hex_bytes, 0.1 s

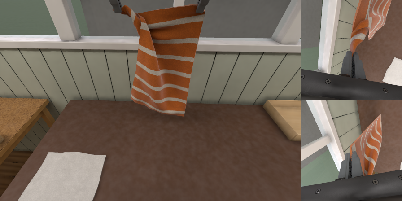R 143 64 480, -7 86 50, -3 50 -87, 3. L -98 64 488, 11 86 49, -3 50 -87, 4. Base. Head -2 41. Camera 637, 0 66 75, 100 0 0

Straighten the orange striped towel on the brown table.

800800800800800800FD0800800800800800800F8A6EB800800800800
